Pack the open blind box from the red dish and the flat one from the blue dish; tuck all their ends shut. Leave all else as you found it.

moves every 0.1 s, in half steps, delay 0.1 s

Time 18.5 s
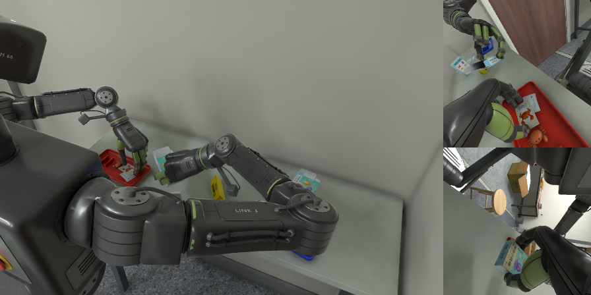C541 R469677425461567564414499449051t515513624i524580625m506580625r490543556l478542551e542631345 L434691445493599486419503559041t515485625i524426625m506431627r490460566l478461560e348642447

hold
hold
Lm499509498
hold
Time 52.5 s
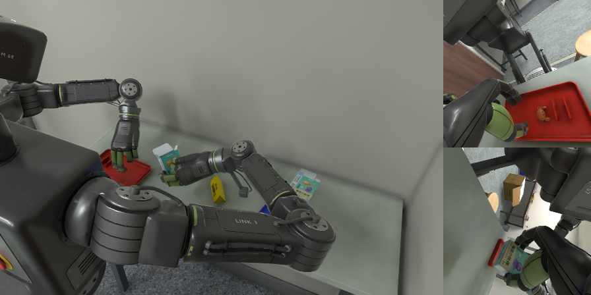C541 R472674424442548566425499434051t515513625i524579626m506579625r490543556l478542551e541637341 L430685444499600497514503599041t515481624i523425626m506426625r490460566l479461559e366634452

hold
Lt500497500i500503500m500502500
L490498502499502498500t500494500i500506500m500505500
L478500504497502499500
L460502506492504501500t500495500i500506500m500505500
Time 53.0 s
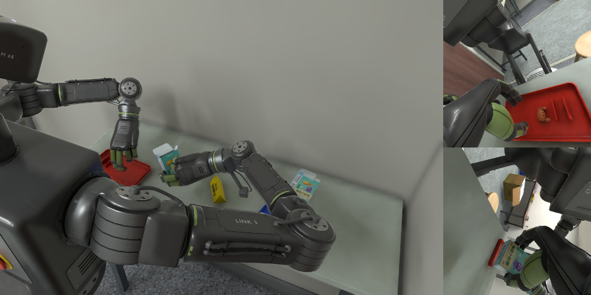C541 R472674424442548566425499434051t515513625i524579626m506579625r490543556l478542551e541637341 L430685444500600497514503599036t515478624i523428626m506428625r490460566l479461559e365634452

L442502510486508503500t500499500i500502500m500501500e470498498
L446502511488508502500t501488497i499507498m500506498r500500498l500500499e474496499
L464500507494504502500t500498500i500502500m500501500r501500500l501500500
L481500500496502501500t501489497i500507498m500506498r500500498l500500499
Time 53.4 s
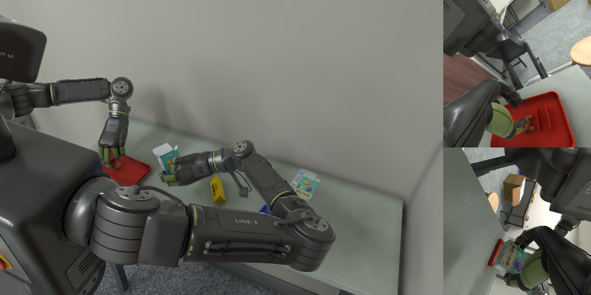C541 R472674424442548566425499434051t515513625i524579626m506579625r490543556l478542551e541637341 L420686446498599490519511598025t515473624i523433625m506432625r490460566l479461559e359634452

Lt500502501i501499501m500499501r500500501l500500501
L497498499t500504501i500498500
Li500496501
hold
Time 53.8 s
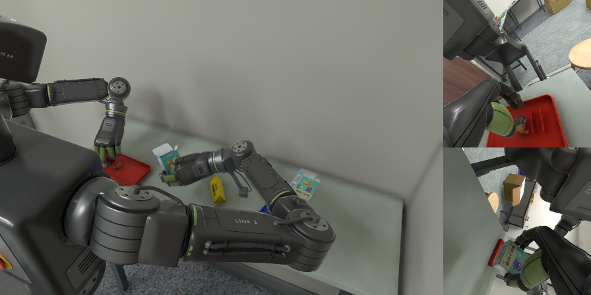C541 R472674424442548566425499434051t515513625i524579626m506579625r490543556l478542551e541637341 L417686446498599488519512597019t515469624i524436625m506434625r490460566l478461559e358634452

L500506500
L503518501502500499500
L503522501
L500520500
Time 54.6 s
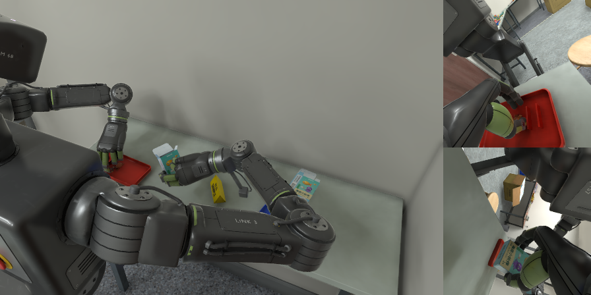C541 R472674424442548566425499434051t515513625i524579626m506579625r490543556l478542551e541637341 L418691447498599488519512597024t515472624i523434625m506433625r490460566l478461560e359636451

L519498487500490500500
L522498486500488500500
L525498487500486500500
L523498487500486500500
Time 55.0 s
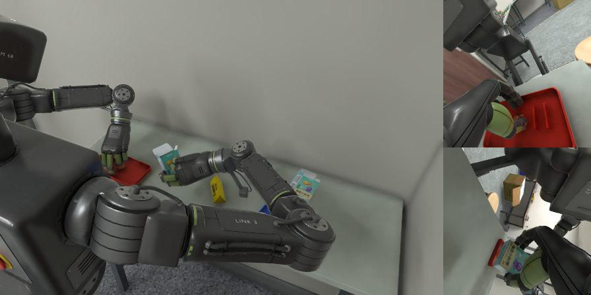C541 R472674424442548566425499434051t515513625i524579626m506579625r490543556l478542551e541637341 L422691444498599488513512598024t515472624i523434625m506433625r490460566l478461560e361638451

L517498489502488499500
L512498491502490499500
L505494496499490498500
L497488499499490498500
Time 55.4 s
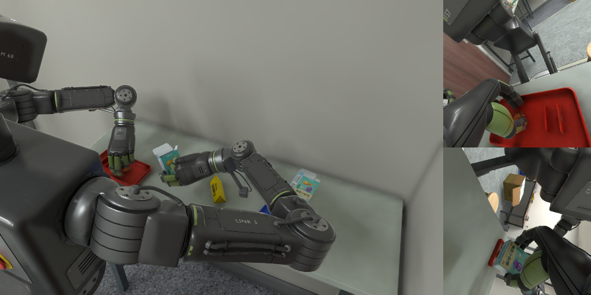C541 R472674424442548566425499434051t515513625i524579626m506579625r490543556l478542551e541637341 L427691442499599489503511599024t515472624i523434625m506433625r490460566l478461560e362638451

L496476499500486500500e484486504
L500462500500478500500e478480504
L502466499500482500500
hold
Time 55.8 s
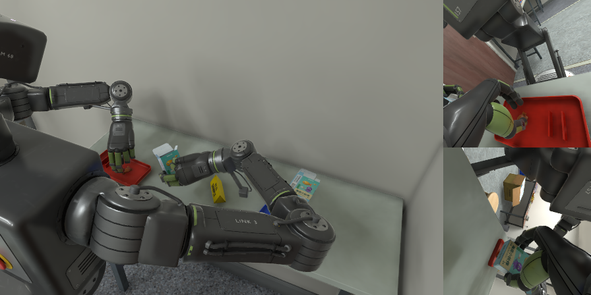C541 R472674424442548566425499434051t515513625i524579626m506579625r490543556l478542551e541637341 L427686442501599488492512599024t515472624i523434625m506433625r490460566l478461560e358636451

hold
hold
hold
hold
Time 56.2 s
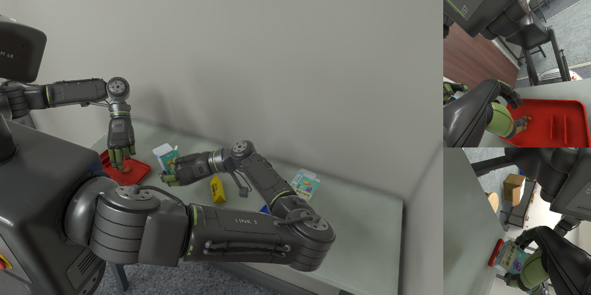C541 R472674424442548566425499434051t515513625i524579626m506579625r490543556l478542551e541637341 L427685442501599488489512599024t515472624i523434625m506433625r490460566l478461560e357635451

L497498499t500502501i500496501m500502499
Lt500512502i499485503m499512491
Lt500526502i497472502m499519475
Lt500534499i493468498m500521458
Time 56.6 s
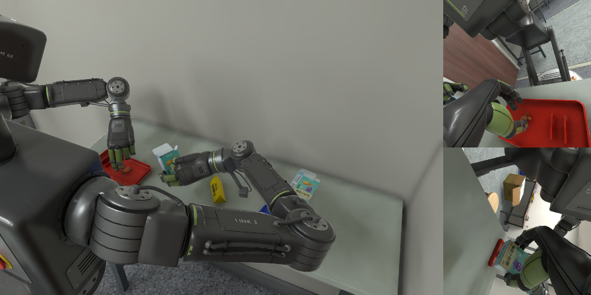C541 R472674424442548566425499434051t515513625i524579626m506579625r490543556l478542551e541637341 L427685442501599488489512599032t515479626i523424628m505441619r490460566l478461560e357635451

Lt500528496i493476495m501511462
Lm501501478
Lt500507498m501500491
Lm500500496
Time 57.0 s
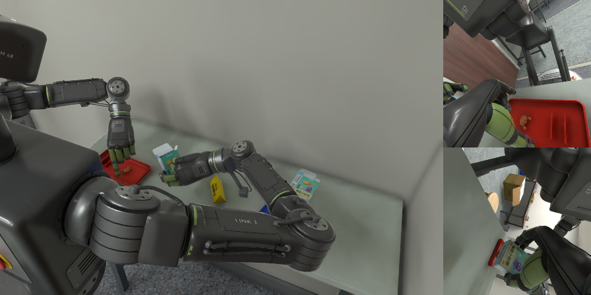C541 R472674424442548566425499434051t515513625i524579626m506579625r490543556l478542551e541637341 L427685442501599488489512599069t515511623i516398625m506456577r490460566l478461560e357635451

hold
Lm500500499
L499500498500498500500t500485501i499512500
L500502500502494499500t500483499
L500504500502492499500t500485497i500511499
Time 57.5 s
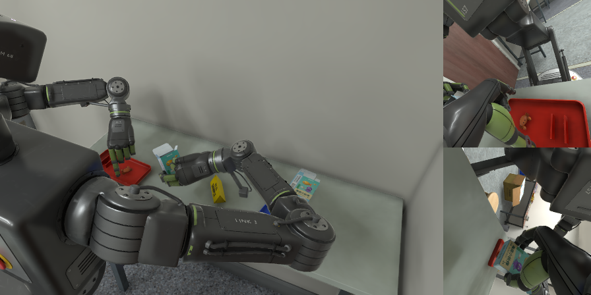C541 R472674424442548566425499434051t515513625i524579626m506579625r490543556l478542551e541637341 L427685442501599488488512599066t515509624i515400625m506457574r490460566l478461560e357635451

L502504499503490501500t500489491i500510487
L503506501504486501500t501488485i501512483
L503506501506482500500t501489487i501510485
L501506502505480502500t501489491i502509493
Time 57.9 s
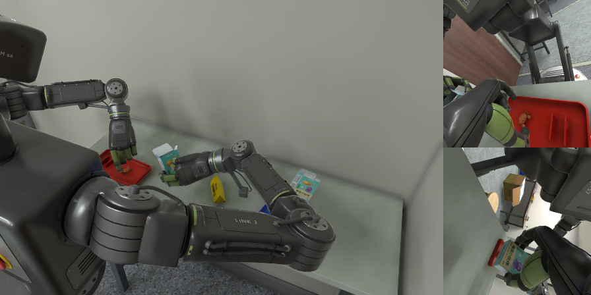C541 R472674424442548566425499434051t515513625i524579626m506579625r490543556l478542551e541637341 L428686443501600491480510598036t516489615i515419615m506457574r490460566l478461560e355636451

L502506499505480502500t499497498i500501500
L502506499507480502500t501487496i502511496m500500498r500500498l501500498
L502506499506480500500t500498499i500504499m500500499r500500499l501500500
L503506501504480501500t501490496i502512495m500500498r500500498l500500498
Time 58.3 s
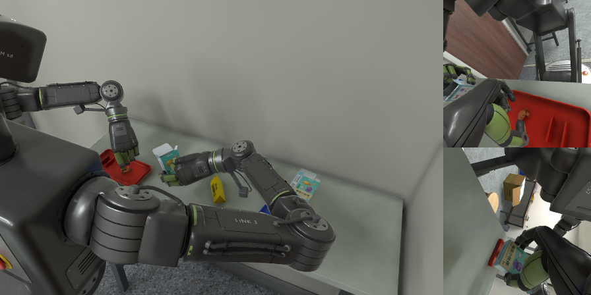C541 R472674424442548566425499434051t515513625i524579626m506579625r490543556l478542551e541637341 L429688443501600495465505594022t516479607i517427608m506457574r490460566l479461559e352636450

L503506501504480501500t500504501i500501501m500500501r500500501l500500501
L503504501504482501500t500503501i499497502
L502504499504486501500
L502504499504490501500m500500501
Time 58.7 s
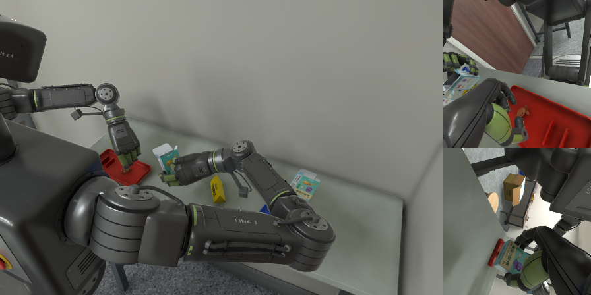C541 R472674424442548566425499434051t515513625i524579626m506579625r490543556l478542551e541637341 L429690444500600499452501588016t517476606i517433607m506457573r490460566l479461559e349637449

L500504500503492501500
Li500499500
L499500498500498500500
L499498498
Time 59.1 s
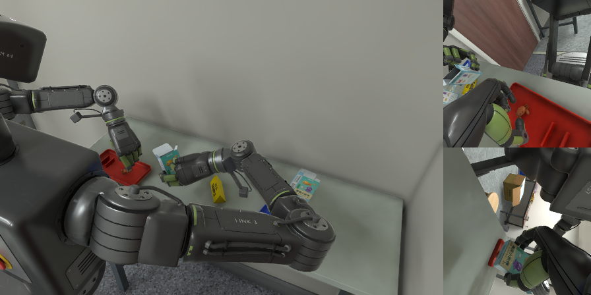C541 R472674424442548566425499434051t515513625i524579626m506579625r490543556l478542551e541637341 L430691444499600501446499584019t517477606i517429608m506457574r490460566l479461560e348637449

hold
hold
L501508496502490499500e494498500
L502518493502482499500
L498524494
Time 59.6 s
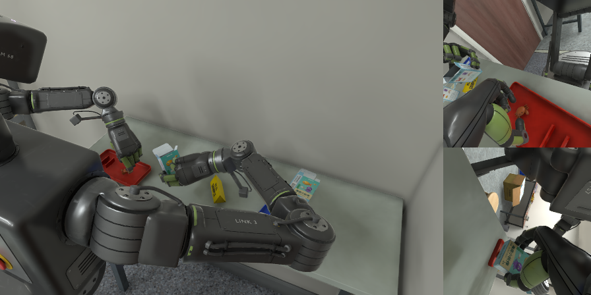C541 R472674424442548566425499434051t515513625i524579626m506579625r490543556l478542551e541637341 L430692444499600501442499581020t517477606i517429608m506457574r490460566l479461560e347637449

L497524497
L497520499
L500512500
hold
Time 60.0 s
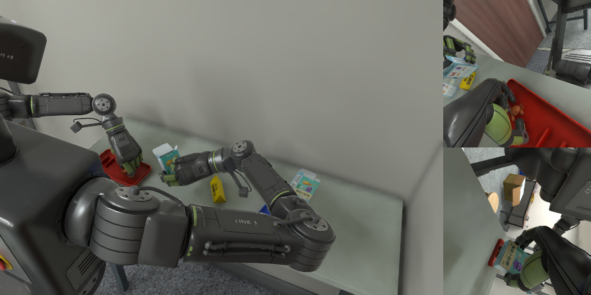C541 R472674424442548566425499434051t515513625i524579626m506579625r490543556l478542551e541637341 L430697443500600501439499580020t517477606i517429607m506457574r490460566l479461560e346639448

hold
Lt500495500i500504501
hold
hold
Lt501498500i501504501
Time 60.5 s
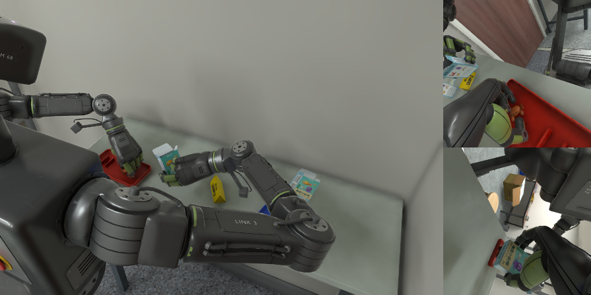C541 R472674424442548566425499434051t515513625i524579626m506579625r490543556l478542551e541637341 L430697443500600501440499580015t517474606i517431607m506457574r490460566l479461560e346639448

L496504501t501498500
Li500504501
Lt500498500i500504501
Lt500497500i500504501
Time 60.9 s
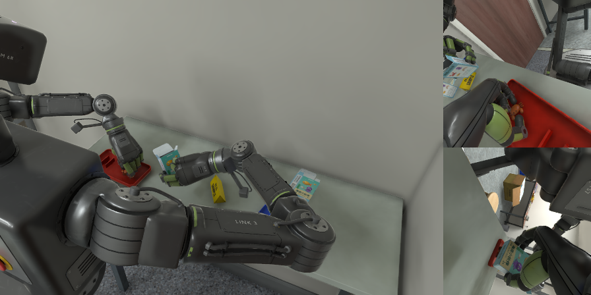C541 R472674423442548566425499434051t515513625i524579626m506579625r490543556l478542551e541637341 L431697443500600501439499580011t518471606i518433607m506457574r490460566l479461560e346639448

Li501504501
Lt500497500i500500501
Lt500500499i500502499m500500499
Lt500499498i500504498m500500497r500500497l500500497
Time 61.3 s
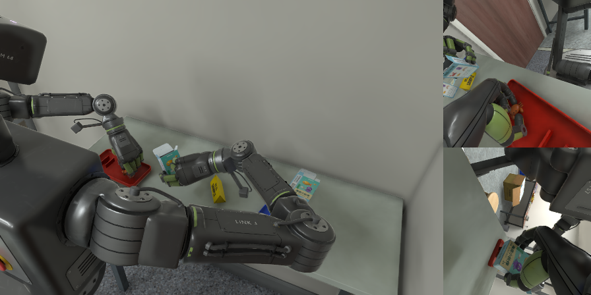C541 R472674423442548566425499434051t515513625i524579626m506579625r490543556l478542551e541637341 L431697443500600501439499580008t518469607i518435608m506457574r490460566l479461560e346639448

hold
Lt500498499m500500497r500500497l501500497
Li500504500m500500497r500500497l501499498
Lm500500497r500500497l501499498
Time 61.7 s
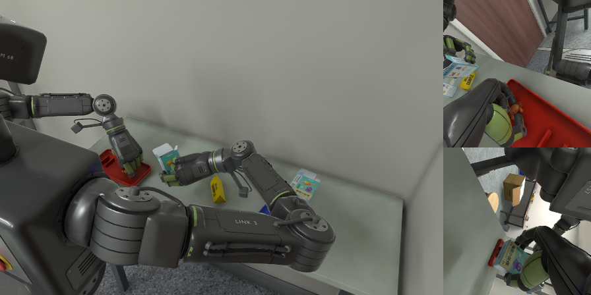C541 R472674424442548566425499434051t515513625i524579626m506579625r490543556l478542551e541637341 L431697443500600501439499580008t518469605i518435606m506457571r490460563l479461557e346639448

Lm500500497r500500497l500500498
L494502502m500500497r500500497l500500498
L494496502m500500497r500499498l500500498
L496488501l500499498
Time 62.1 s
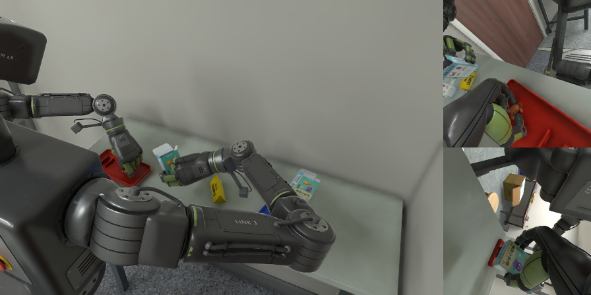C541 R472674424442548566425499434051t515513625i524579626m506579625r490543556l478542551e541637341 L431697443500600501439499580008t517469606i518436607m506456567r490460560l479460554e346639448

L497478499t501497499m500499498r500499499
Rt500519497m500492499 L499472496
L499468498i501504499r499499499
L500466500
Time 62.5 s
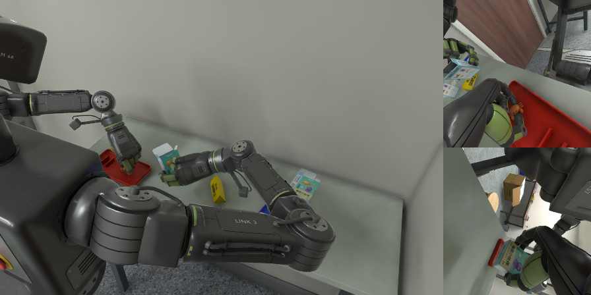C541 R472674424442548566425499434051t515513625i524579626m506580625r490543556l478542551e541637341 L430693443500600501440499580009t518470606i518437607m506456565r490459558l479459552e346638448

L499476498500498500500
hold
hold
hold
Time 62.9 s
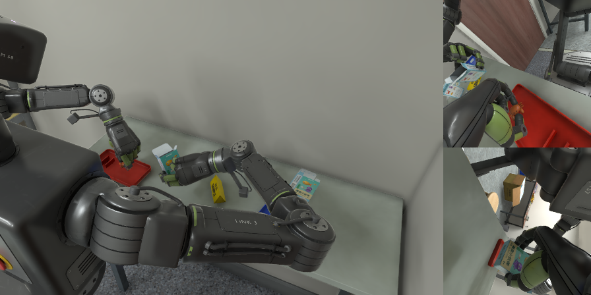C541 R472674424442548566425499434051t514514624i524580626m506580626r490543556l478542551e541637341 L430689443499600501439499579009t518470606i518437607m506455564r490458558l479459552e345636448

L499480498
Rt502518497 L503458497
L513434495503500501500e513468512
L526418489506500504500e530458519
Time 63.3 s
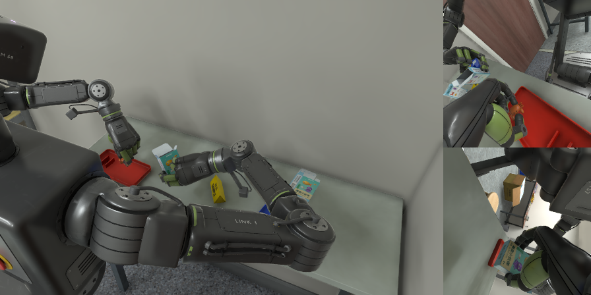C541 R472674424442548566425499434051t514514624i524580626m506580626r490543556l478542551e541637341 L431683443499600501439498579009t518470606i518437607m506455564r490458558l478459552e345634449

L537412485506498506500e542456521
L546416481509496507500
L556422478509496507500
L561430476509496507500
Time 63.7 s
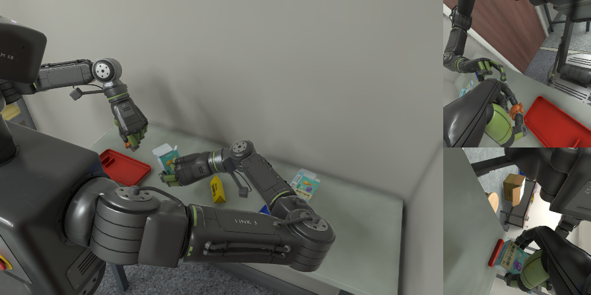C541 R472674424442548566425499434051t515514624i524580626m506580626r490543556l478542551e541637341 L440664440494600508438491578009t518470606i518437607m506455564r490458558l478459552e354625453

L567436474511498507500
L573444472511498507500
L579460471509496507500e594456496
L579476471508496505500
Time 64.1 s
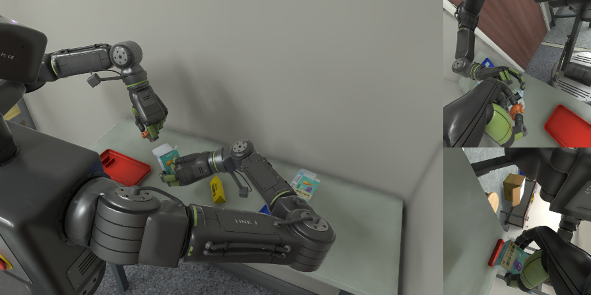C541 R472674424442548566425499434051t515514624i524580626m506580626r490543556l478542551e541637341 L455652434488598515437481575009t518470606i518437607m506455564r490458558l478459552e372616455

L554496478507498502500
L524514489
L506512498
Rt503518497
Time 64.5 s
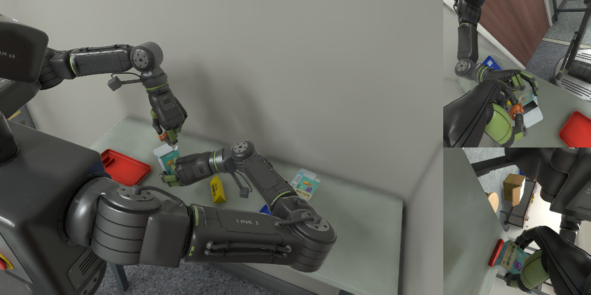C541 R472674423442548566425499434051t515514624i524580626m506580626r490543556l478542551e541637341 L465652431486597518437477574009t518470606i518437607m506455564r490458558l478459552e386612453

hold
hold
hold
hold
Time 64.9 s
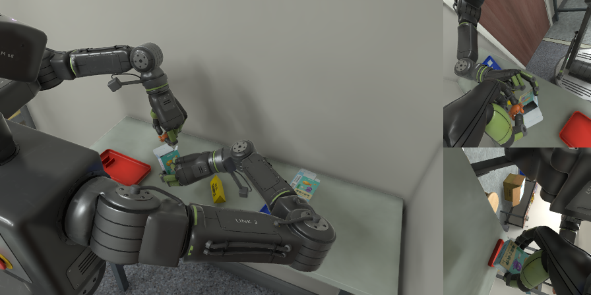C541 R472674424442548566425499434051t516513624i524580626m506579626r490543556l478542551e541637341 L465652431486597518437477574009t518470606i518437607m506455564r490458558l478459552e386612453

L496506499491502493500
L496512501480502486500
Rt500518497 L495514504476502481500
L495516504476502481500
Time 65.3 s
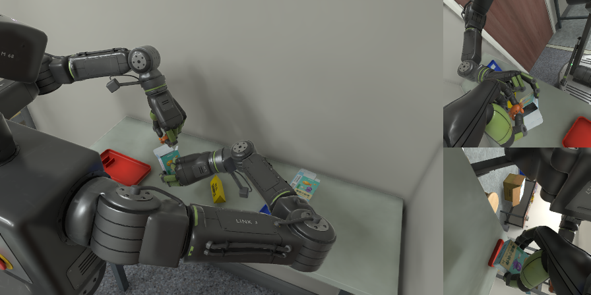C541 R472674424442548566425499434051t516513624i524580626m506579626r490543556l478542551e541637341 L466654431493599509436489576009t518470606i518437607m506455564r490458558l478459552e383616454

L494516502476504481500
L496514501476504481500
L496516501476502481500
L496518501477502483500
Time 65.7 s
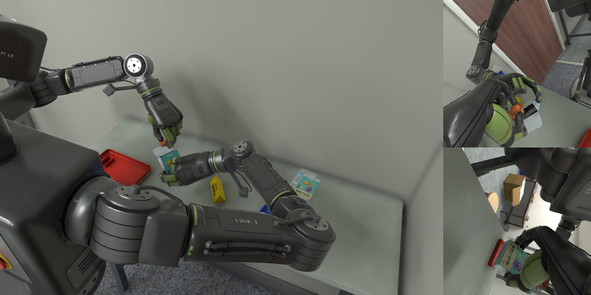C541 R472674424442548566425499434051t516513624i524580626m506580626r490543556l478542551e541637341 L466658431508599490438512577009t518470606i518437607m506455564r490458558l478459552e377627453

L497520499479502484500
L499518496483500487500t500497499i500503499
L499508496491500493500t500499500i500501500
L499496496499500498500t500501500i500499500
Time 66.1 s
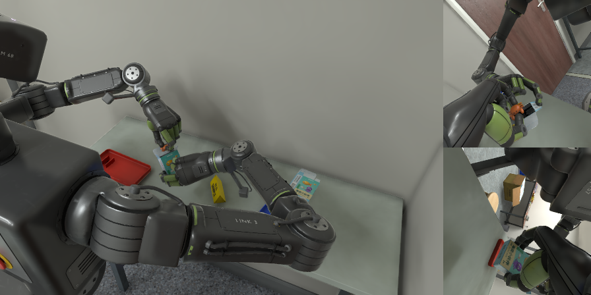C541 R472674424442548566425499434051t516513624i524580626m506580626r490543556l478542551e541637341 L466662430518595476441530575009t518470606i518437608m506455564r490458558l478459552e373636451

Lt500503500i500497500
Lt500506500i500495500
Lt499506500i499495500m500501504r500500502l500501503
L498496501t499503500m500501507l500501504
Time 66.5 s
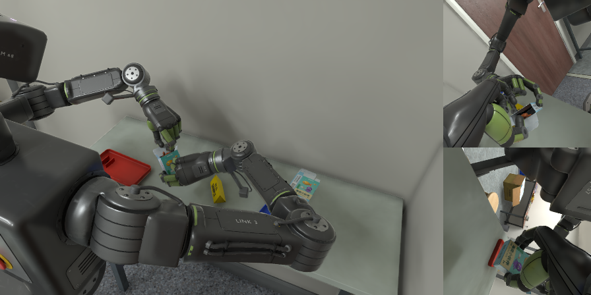C541 R472674424442548566425499434051t516513624i524580626m506580626r490543556l478542551e541637341 L466661430518595476441530575015t518474607i518433608m506455565r490458558l478459552e373636451

L496488501m500501507r500501506l500501503e499488504
L493478505m500500505
L490466508m500500503r500501504l500500502
L490460508r500501503
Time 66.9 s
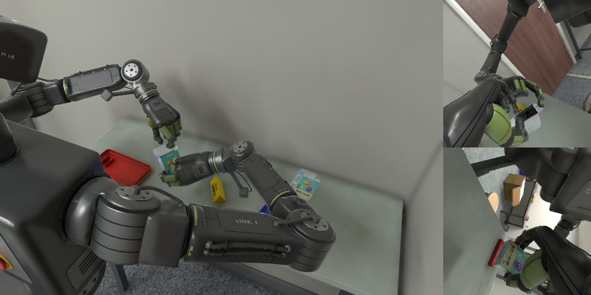C541 R472674424442548566425499434051t516513624i524580626m506580626r490543556l478542551e541637341 L466658431518595476441530575017t517476607i517431608m506457572r490459563l478460556e373634452

L493472505m500500501r500500502
L496490501l501500502
Lr500500501
L497498499
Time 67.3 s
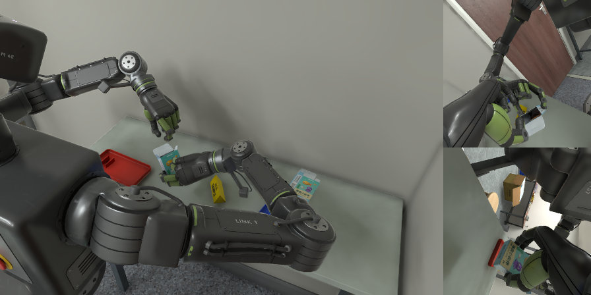C541 R472674424442548566425499434051t516513624i524580626m506580626r490543556l478542551e541637341 L465654432518595476441530575017t517476607i517431608m506457574r490460566l478460558e373632453

Ll500501501
hold
Rt500518497
L496498499l501500500
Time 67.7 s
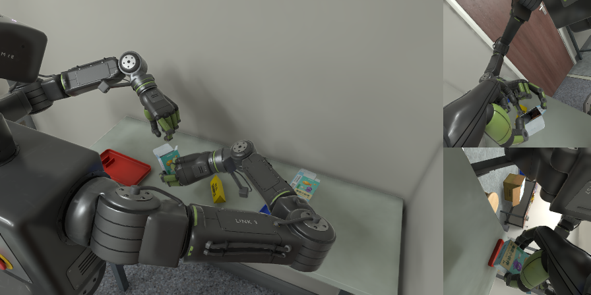C541 R472674424442548566425499434051t516513624i524580626m506580626r490543556l478542551e541637341 L465654432518595476441530575017t517476607i517431608m506457574r490460566l478461560e373632453

hold
hold
hold
Lt500500501i500499502m500500501
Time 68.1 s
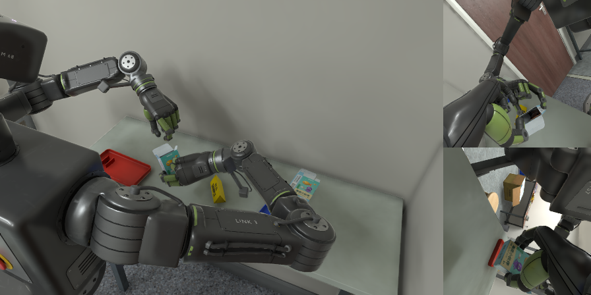C541 R472674424442548566425499434051t515513624i524580626m506580626r490543556l478542551e541637341 L465654432518595476441530575017t517476607i517431608m506457574r490460566l479461559e372632453

Lt500505509i500491511m499499512
Lt500518516i501478517m498485535
Lt501529515i504469513m499463546
Lt499530508i506478506m501443537
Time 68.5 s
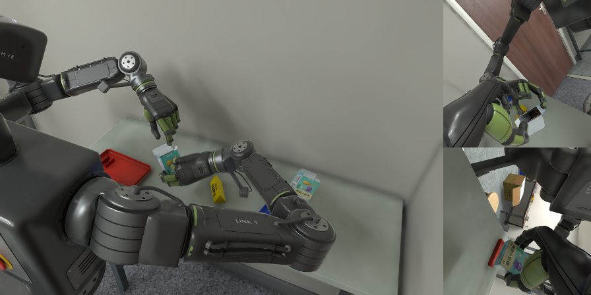C541 R472674424442548566425499434051t515513624i524580626m506580626r490543556l478542551e541637341 L465654432518595476441530575039t517487619i517414623m505451599r490460566l479461559e372632453

Lt499518501i506490500m502457518
Lt498508499i503495499m501473503
Lt498503499m500488499
Lm500493499
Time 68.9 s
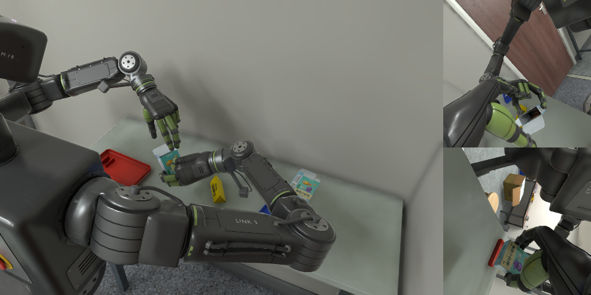C541 R472674424442548566425499434051t515513624i524580626m506580626r490543556l478542551e541637341 L465654432518595476441530575096t516511623i523398625m506399626r490460566l479461559e372632453

hold
L498496501t500489501i500512501m500512500
L499492504500496500500m500512500
L500488506502492499500t500485501i500512500m500511500
L501488508503490501500t500488500i501510500m500512500
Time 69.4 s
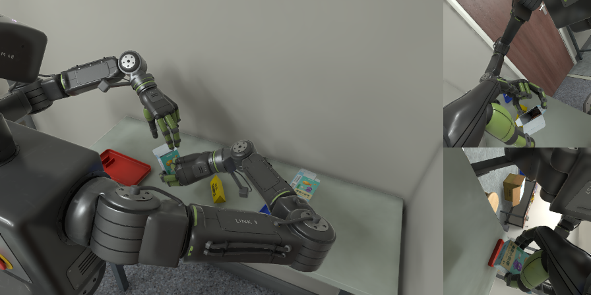C541 R472674424442548566425499434051t515513624i524580626m506580626r490543556l478542551e541637341 L465653433518595476440530574084t515504624i523405626m506404625r490460566l479461559e372632453

L503490509504486501500t500487500i501511500m500512500
L508494510504482499500t500487500i500512500m500512500
L510496509504480499500t500488500i500511500m500512500
L513498506504478501500t500490500i500512500m500512500
